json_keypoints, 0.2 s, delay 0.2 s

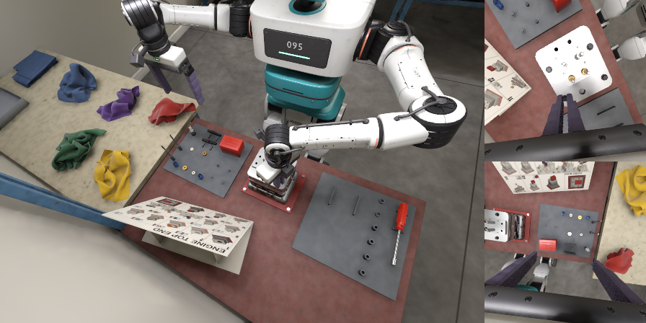R 383 -285 358, 0 0 -100, 0 -100 0, 128. L 466 90 167, 0 0 -100, -94 34 0, 9. Base. Camera 724 209 866, -35 -34 -88, -47 87 -15
{"right": {"points": [382.9, -285.6, 478.5, 383.0, -211.4, 358.5, 383.0, -359.4, 358.4]}, "left": {"points": [465.8, 89.4, 287.0, 452.5, 95.0, 167.0, 479.6, 85.0, 167.0]}, "base": [0.0, 0.0, 0.000]}

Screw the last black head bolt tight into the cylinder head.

{"right": {"points": [382.6, -285.4, 478.5, 382.7, -211.3, 358.6, 382.7, -359.3, 358.5]}, "left": {"points": [465.3, 90.0, 287.0, 462.7, 99.7, 167.0, 467.9, 80.4, 167.0]}, "base": [0.0, 0.1, 0.000]}
